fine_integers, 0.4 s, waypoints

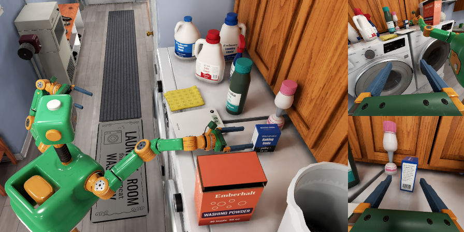R 524 -542 1441, 76 -65 -10, -65 -76 0, 80. L 327 211 1379, 33 -92 -21, -94 -32 -10, 80. Camera -193 -738 2240, 56 43 -70, 60 -80 -1
52430,-54236,144102,19106,-7075,17332,8000,32682,21141,137878,16062,-12469,13864,8000

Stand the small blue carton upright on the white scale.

53498,-56347,144100,18557,-7526,16997,8000,32697,21182,137873,16055,-12478,13864,8000
